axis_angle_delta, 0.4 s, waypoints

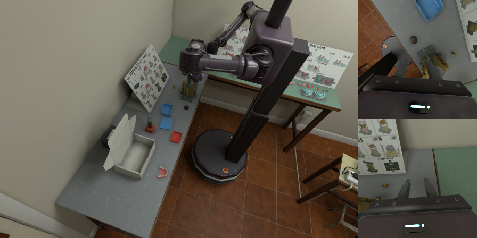R 479 -260 158, 76 4 -64, 6 -100 0, 38. L 375 46 180, 0 0 -100, 81 -59 0, 50. Base. Camera 233 1018 1039, 12 -61 -78, -95 -30 8

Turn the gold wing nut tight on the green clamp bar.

right position: 0.1 0.0 -0.1
left position: 2.4 -2.2 0.0; rotation: 0.02 0.01 1.00 7.6; gripper: 5.0
base: 0.0 0.0 0.0
